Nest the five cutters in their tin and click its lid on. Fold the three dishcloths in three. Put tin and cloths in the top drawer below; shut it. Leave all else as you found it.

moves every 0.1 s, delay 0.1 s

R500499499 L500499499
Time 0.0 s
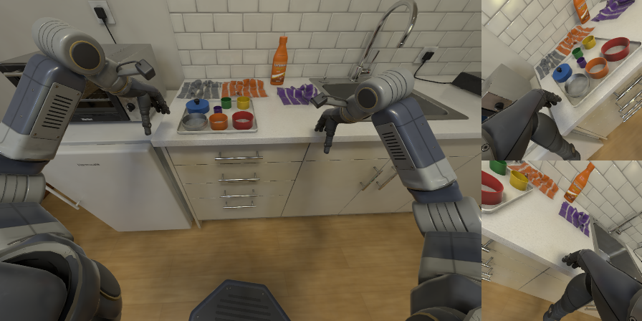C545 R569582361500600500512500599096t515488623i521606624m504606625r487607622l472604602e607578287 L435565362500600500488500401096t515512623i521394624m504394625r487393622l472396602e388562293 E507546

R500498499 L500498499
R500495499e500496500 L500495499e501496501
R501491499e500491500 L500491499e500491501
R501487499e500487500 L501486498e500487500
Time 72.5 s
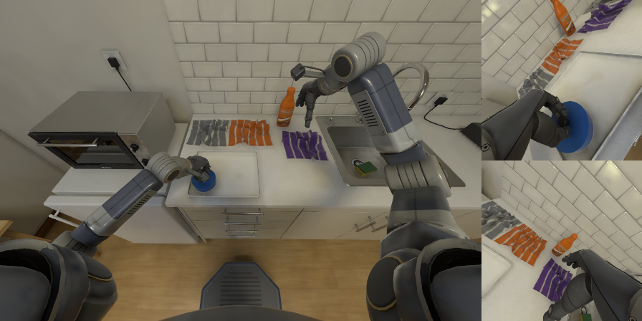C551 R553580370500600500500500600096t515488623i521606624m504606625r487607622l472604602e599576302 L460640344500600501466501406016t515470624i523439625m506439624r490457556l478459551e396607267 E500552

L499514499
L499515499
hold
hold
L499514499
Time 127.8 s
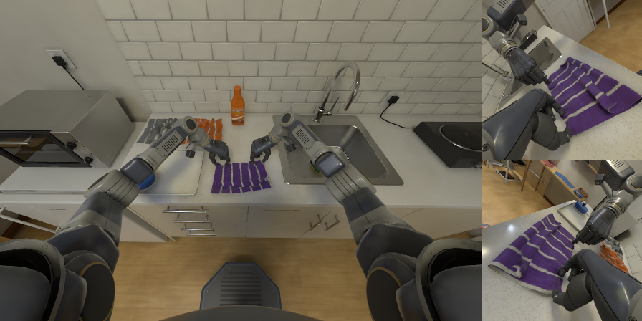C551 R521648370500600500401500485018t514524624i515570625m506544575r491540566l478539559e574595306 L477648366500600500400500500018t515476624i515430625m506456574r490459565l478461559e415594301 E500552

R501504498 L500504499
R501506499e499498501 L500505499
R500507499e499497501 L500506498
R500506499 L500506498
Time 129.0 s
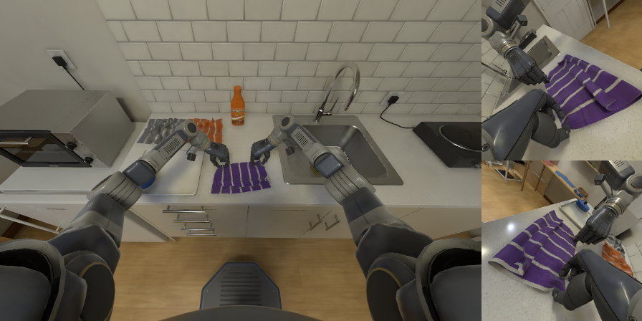C551 R521652370500600500401500485009t515529623i516564624m506544573r490540565l479539558e573595307 L477652366500600500400500500003t516466622i516440623m507456572r490459563l479461557e417596301 E500552

Rt500501501i500500501m500500497r500500497l501500498 Lt499503501i499497501m500500497l500500498
R500499498t499497502i499503502m500500497r500500497l500500498 Lt499504502i499496502m500500497r500500497l500500498
Rt499496502i499504502m500500497r500500497l500500498 Lm500500497r500499498l500499499
Rt499497501i499502501m500500497r500501498 Lt500502501m500500499r499499500
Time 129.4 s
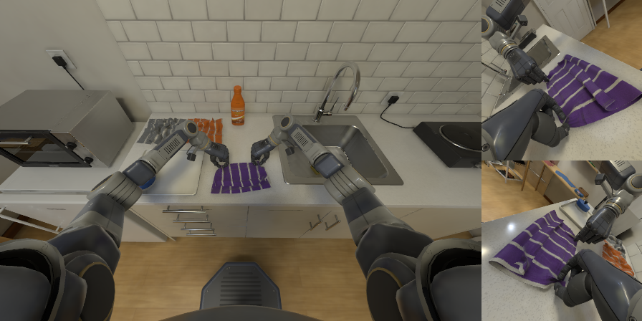C551 R521652370500600500401500485000t516536622i517558623m506544569r490540561l479540555e573595306 L477652366500600500400500500001t515465623i516442623m507456568r490460560l479461554e417596301 E500552

Rl500501499 Lm500500501l500500501
Rt500499501m500500501r499501501l500500501 Lt500499500m500500502r500500502l500500502
Rt501507498i501493498 Lt501492498i501506498
Rt501516494i502484494m500500501r500501500 Lt502483494i503515494l501500500
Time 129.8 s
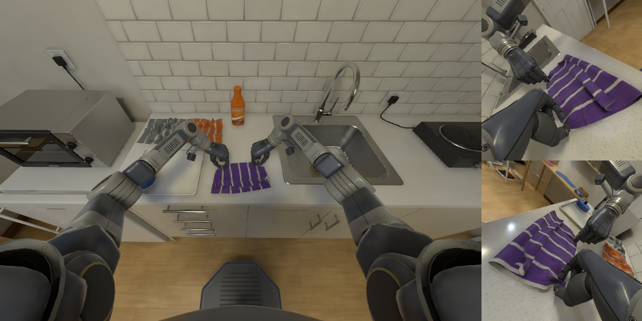C551 R521652370500600500401500485001t516535623i516559624m507544567r490541560l479540554e573595307 L477652367500600500400500500003t515466623i516441624m507456568r490459561l479460555e417596301 E500552

Rt502523490i504478490m500501498r500501498l500501498 Lt503477490i504522490m500499498r500499498l500499498
Rm500500497 Lt502481492m500500497
Rm500500497r500501497 Lr500500497l500499498
Rm500501497l500501498 Li503519492m500500497r500499497l500499498
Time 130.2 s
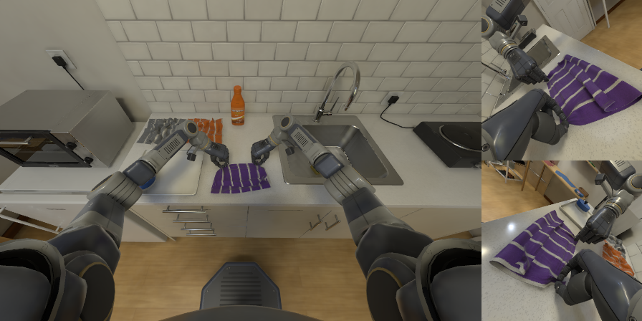C551 R521652370500600500401500485000t516540622i517554623m507544566r490542559l478541553e573595306 L477652366500600500400500500000t516460622i517445623m507456567r490458559l478459554e417596301 E500552

Rt502520491i504481491r500501498
Lt502480492i503521491m500499498l500500498
Ri504480491 Lt502479491i503521490r499499499
L500499498m500499499
R500497499t502521491 L500497498t502478490i503522489
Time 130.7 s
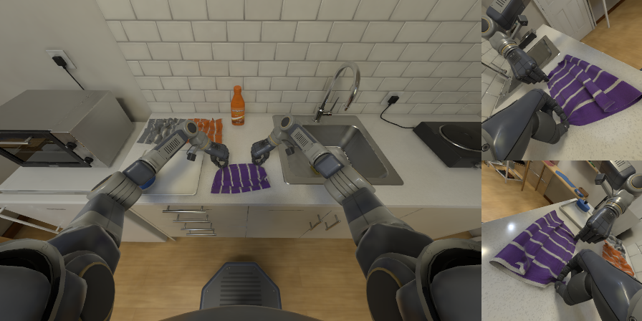C551 R521652370500600500401500485000t516540622i517554623m507545563r490543556l478542551e573595306 L477652366500600500400500500000t517460622i518445624m507455563r490457556l478458551e416596301 E500552

R501493499i504480491 L500494499
R501489499 L500490499
R500487498t502522490i504479490 L500487499
R500486498 L499486499
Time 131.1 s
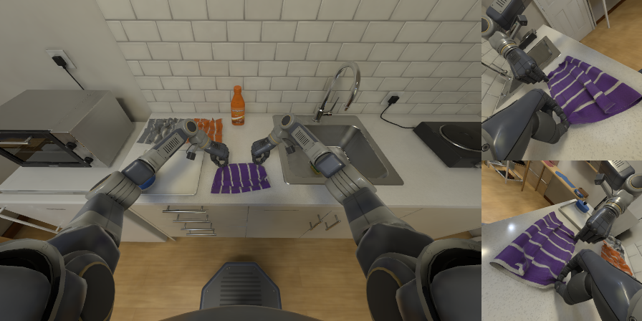C551 R521650370500600500401500485000t516539622i517554623m507545563r490543556l478542551e574594306 L477650366500600500400500500000t516460622i517445624m507455563r490457556l478459551e416595301 E500552

R500486499t502523490i504479490 L499486499
R500486499 L500486499
R501488499 L500487498
R501491498i504478489 L500490498
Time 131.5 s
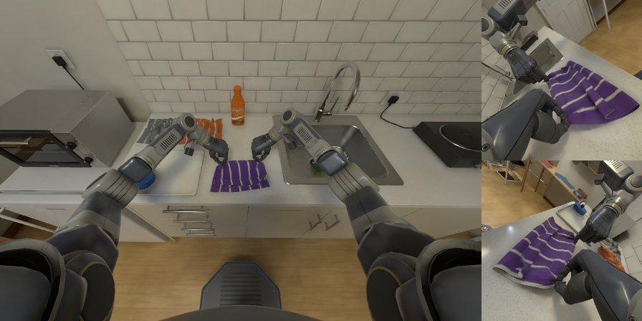C551 R521644370500600500401500485000t516540623i517554624m507545563r490543556l478542551e575593307 L477644366500600500400500500000t516460622i517445624m507455563r490457556l478459551e415593302 E500552

R500493498 L500494499
L500497499
hold
hold
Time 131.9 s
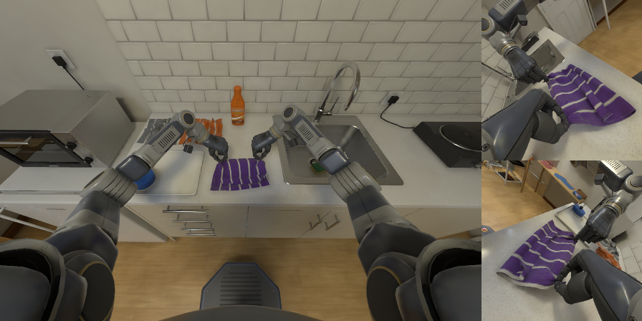C551 R521641370500600500401500485000t516540623i517554624m507545563r490543556l478542551e576592307 L477641366500600500400500500000t516460622i517445624m507455563r490457556l478459551e414593302 E500552

hold
R501495499501501500500 L500495500
R501489499501502500500 L500489501
R501481498500504500500 L500482502e500488507
R501475498500505500500 L500476503
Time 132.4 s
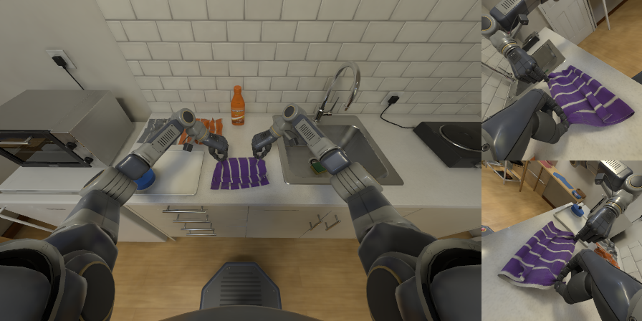C551 R521639370500600500401500487000t516540623i517554624m507545563r490543556l478542551e577592307 L477639367500600500400500500000t516460622i517445624m507455563r490457556l478459551e414592302 E500552

R502473499500505500500 L500473503
R502474499500505500500 L500473503
R501474499500505500500 L500474504
R501473500500504500500e505487505 L500474505
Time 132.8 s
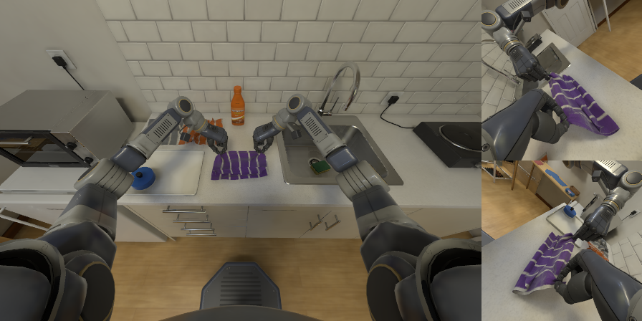C551 R522628370500600500400500495000t516540623i517554624m507545563r490543556l478542551e580590307 L477628369500600500400500500000t516460622i517445624m507455563r490457556l478459551e414586305 E500552

R502473502500503500500 L500474505
R502474504500502500500 L500474505
R501474505 L500474506e505480510
R501474506 L499475507
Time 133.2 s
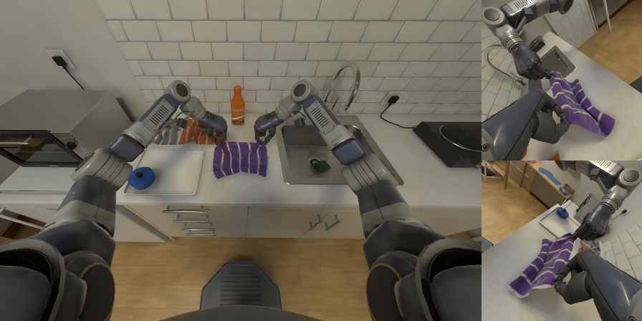C551 R522617371500600501400500499000t516540623i517554624m507545563r490543556l478542551e581585308 L477617371500600500400500500000t516460622i517445624m507455563r490457556l478459551e415580309 E500552

R501475507 L499475507
R501475507 L500474506
R502474506 L500474506
R502475506 L499474506
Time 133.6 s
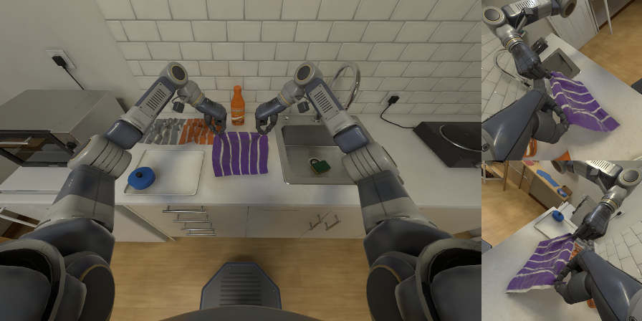C551 R523605375500600500400500500000t516540623i517554624m507545563r490543556l478542551e579577312 L477605375500600500400500500000t516460622i517445624m507455563r490457556l478459551e417572312 E500552

R501475506 L499474507
R501475506 L499475507
R502475507 L500475506
R502476506 L500476506
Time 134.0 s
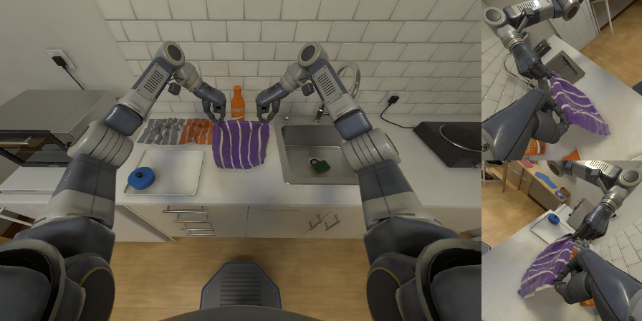C551 R523593378499600500400499500000t516540623i517554624m507545563r490543556l478542551e576569315 L477593379501600500400501500000t516460622i517445624m507455563r490457556l478459551e421564315 E500552

R502481504 L499481504
R502487502e494485503 L499488502
R501493500e497489502 L499494500
hold
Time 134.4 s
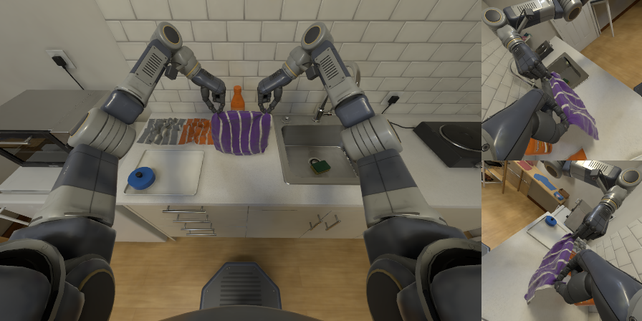C551 R523585381499600500400499500000t516540623i517555624m507545563r490543556l478542551e573561317 L477585381501600500400501500000t516460622i517445624m507455563r490457556l478459551e425558317 E500552

hold
R501501499500501500500
hold
hold
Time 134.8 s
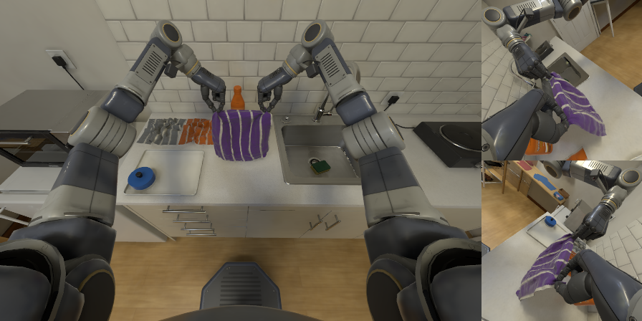C551 R523584381499600500400499500000t516540623i517554624m507545563r490543556l478542551e573561317 L477585381501600500400501500000t516460622i517445624m507455563r490457556l478459551e426557317 E500552

hold
hold
hold
hold
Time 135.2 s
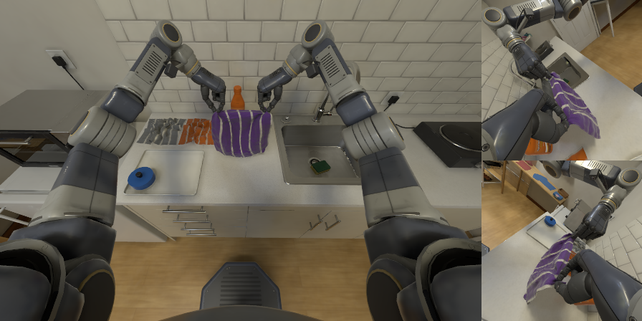C551 R523584381499600500400499500000t516540623i517554624m507545563r490543556l478542551e573561317 L477584381501600500400501500000t516460622i517445624m507455563r490457556l478459551e426557317 E500552

hold
hold
hold
hold
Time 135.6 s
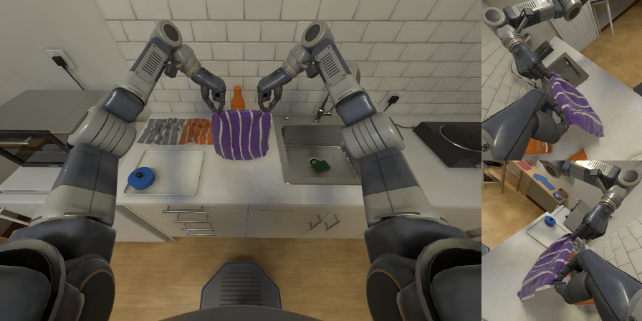C551 R523584381499600500400499500000t516540623i517554624m507545563r490543556l478542551e573561317 L477584381501600500400501500000t516460622i517445624m507455563r490457556l478459551e426557317 E500552

hold
hold
hold
hold
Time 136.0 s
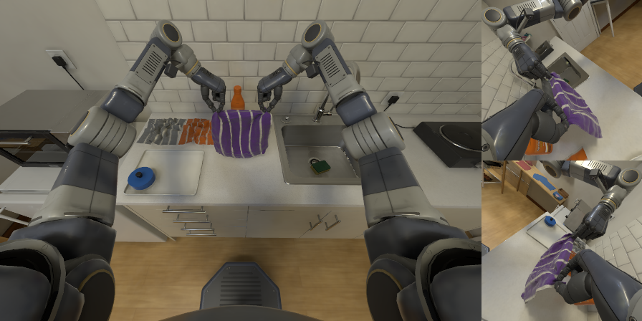C551 R523584381499600500400499500000t516540623i517554624m507545563r490543556l478542551e573561317 L477584381501600500400501500000t516460622i517445624m507455563r490457556l478459551e426557317 E500552

hold
hold
hold
hold
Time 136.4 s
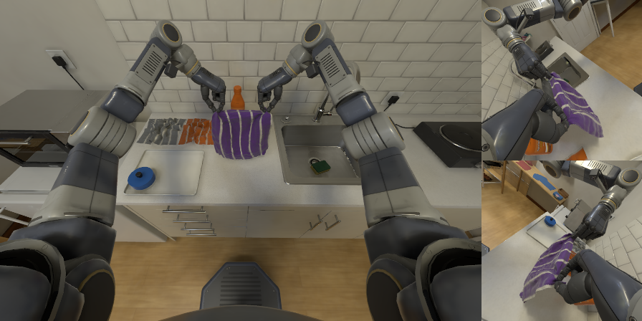C551 R523584381499600500400499500000t516540623i517554624m507545563r490543556l478542551e573561317 L477584381501600500400501500000t516460622i517445624m507455563r490457556l478459551e426557317 E500552

hold
hold
hold
hold
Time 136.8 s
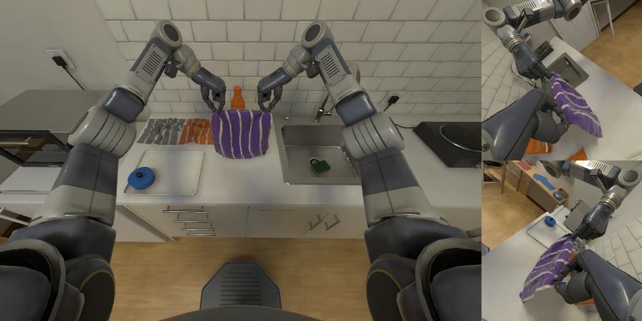C551 R523584381499600500400499500000t516540623i517554624m507545563r490543556l478542551e573561317 L477584381501600500400501500000t516460622i517445624m507455563r490457556l478459551e426557317 E500552

hold
hold
hold
hold
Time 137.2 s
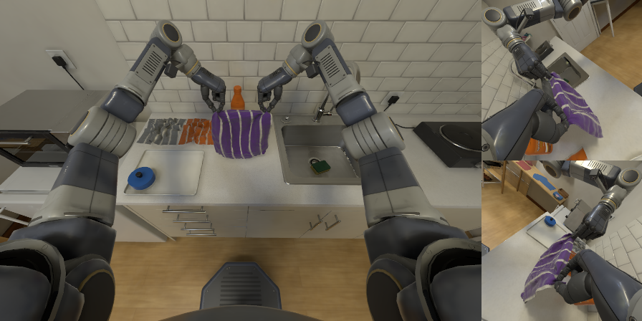C551 R523584381499600500400499500000t516540623i517554624m507545563r490543556l478542551e573561317 L477584381501600500400501500000t516460622i517445624m507455563r490457556l478459551e426557317 E500552

hold
hold
hold
hold
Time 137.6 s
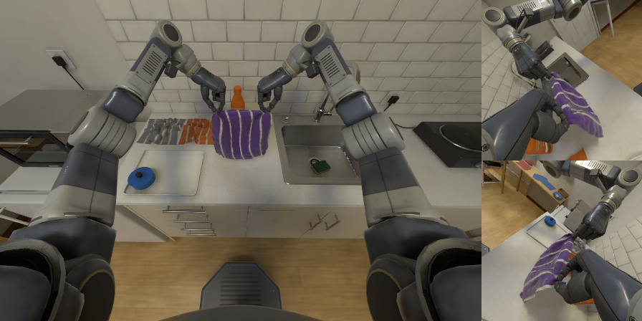C551 R523584381499600500400499500000t516540623i517554624m507545563r490543556l478542551e573561317 L477584381501600500400501500000t516460622i517445624m507455563r490457556l478459551e426557317 E500552

hold
hold
hold
R501501501503500499500 L499501502502500501500
R501501505506500499500 L499501506505500501500
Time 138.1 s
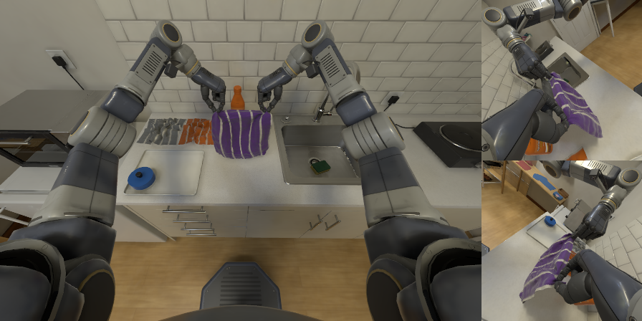C551 R523584382499600501400499500000t516540623i517554624m507545563r490543556l478542551e573561317 L477585382501600500400501500000t516460622i517445624m507455563r490457556l478459551e426557317 E500552

R501501510509500500500 L499501510510500500500e497500500
R501502515513500500500 L499502514513500500500e494501498
R501502516514500499500 L499502516515500500500
R501502516515500499500 L499502517515500500500
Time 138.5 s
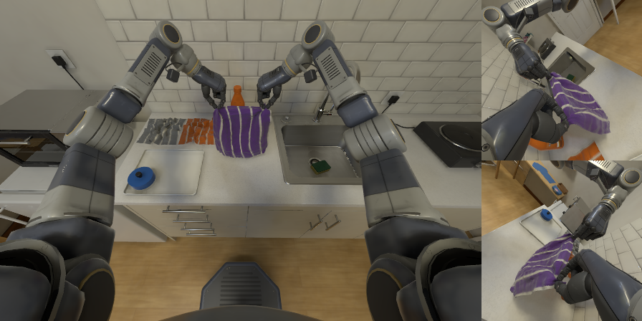C551 R523584388500599516400500500000t516540623i517554624m507545563r490543556l478542551e574561317 L477584388500599516400500501000t516460622i517445624m507455563r490457556l478459551e424557316 E500552

R501503517515501500500 L499502517515500500500
R501503517515501500500 L500503517515500500500
R501502517515500500500 L500503516515500500500
R500503515514500500500 L500503515514499500500
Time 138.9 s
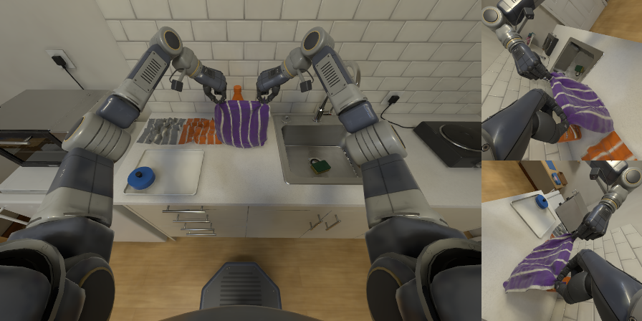C551 R523585397500593538400500500000t516540623i517554624m507545563r490543556l478542551e576565316 L477585397501593537400500501000t516460622i517445624m507455563r490457556l478459551e421560315 E500552

R500505509512500500500 L499505510512499500500
R500508502509500500500 L499508502509500500500
R500510493505500500500 L500510492505500500500
R500511485e512513491 L500511485503500500500e487511492
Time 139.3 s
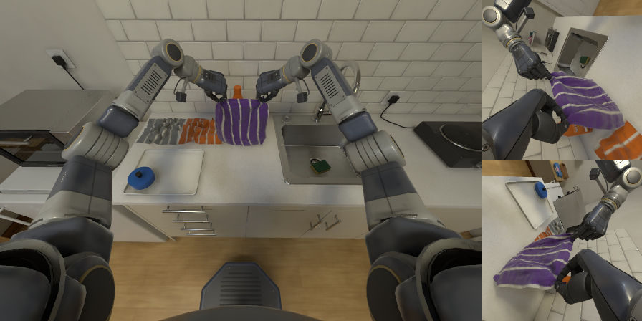C551 R523587401500586551400500500000t516540623i517554624m507545563r490543556l478542551e579571314 L478588401500586551400500500000t516460622i517445624m507455563r490457556l478459551e418565313 E500552

R501511481501500500500 L500511481
R500511479 L499511479
R500510478 L499510479
R500507478 L500507479
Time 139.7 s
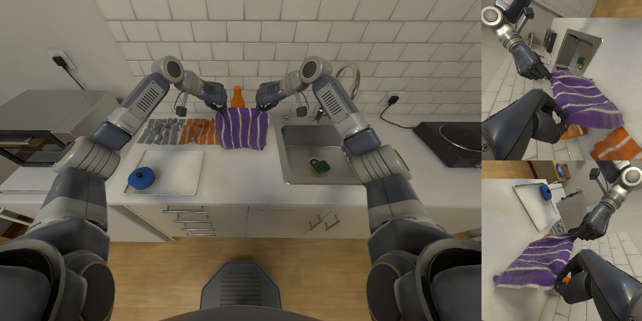C551 R523593393500585553400500500000t516540623i517554624m507545563r490543556l478542551e585578309 L477593393501585552400500500000t516460622i517445624m507455563r490457556l478459551e411572309 E500552

R500506478 L500506478
R501506478 L500506477
R500506477e510509490 L499506477e489505491
R500505477 L499505477
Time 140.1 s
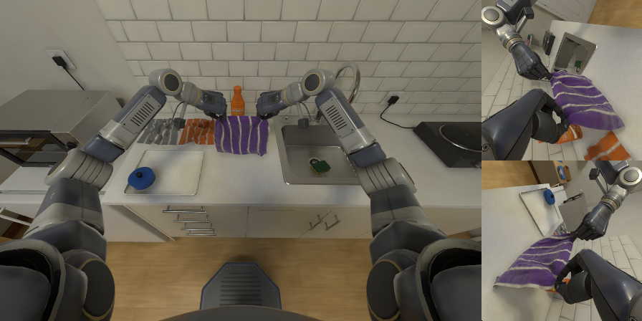C551 R523596383500585553400500500000t516540623i517554624m507545563r490543556l478542551e589584304 L477596384501585553400500500000t516460622i517445624m507455563r490457556l478459551e406577304 E500552

R500505477 L499505477
R500506478 L500506477
R500507478 L500506478
R501506478 L500507478
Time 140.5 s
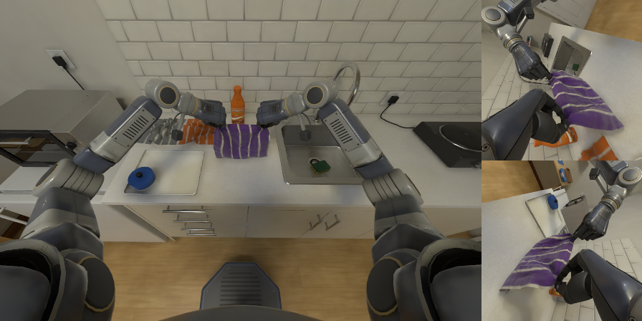C551 R523599374500585553400500500000t516540623i517554624m507545563r490543556l478542551e593588299 L477599374501585553400501500000t516460622i517445624m507455563r490457556l478459551e401580299 E500552

R500506478 L499507478
R500507478 L500507478e492505490
R500507478e507508488 L500507478
R500507478 L499507478
